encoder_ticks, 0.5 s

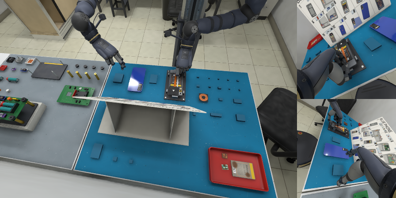R joints -17 53 2 107 85 -69 -68, 353 -332 113, 0 1 -100, 29 96 1, 94, tips 15 -8 124, 24 101 126, 6 102 125, -10 40 66, -21 39 60. L joints -16 10 -56 110 -40 -71 69, 270 -14 25, 2 -10 -100, -99 -11 -1, 9, tips 18 -30 106, 18 -63 108, 7 -45 63, -10 -42 56, -22 -42 51. Torso joints 843. Base. Camera 803 6 649, -46 -18 -87, -27 96 -5
1858,2650,2068,3266,3020,1268,1269,94,15,-8,124,24,101,126,6,102,125,-10,40,66,-21,39,60,1861,2163,1413,3300,1595,1237,2829,9,18,-30,106,18,-63,108,7,-45,63,-10,-42,56,-22,-42,51,843,0,0,2048

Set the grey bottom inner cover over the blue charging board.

1858,2650,2068,3266,3020,1268,1269,95,15,-9,124,24,101,126,6,102,125,-10,41,66,-21,39,60,1862,2163,1413,3299,1595,1237,2829,12,18,-28,106,18,-65,108,7,-45,62,-10,-41,56,-22,-42,51,843,0,0,2048
